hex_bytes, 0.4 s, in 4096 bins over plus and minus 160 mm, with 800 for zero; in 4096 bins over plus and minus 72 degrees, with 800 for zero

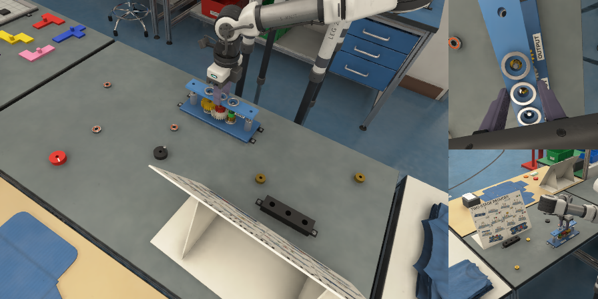R 41 567 642, -1 100 0, 51 0 86, 42. Base. Camera 662, 7 79 61, 100 -9 0

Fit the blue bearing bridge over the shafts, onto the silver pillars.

7FF7FF84D800800800B5F800800800
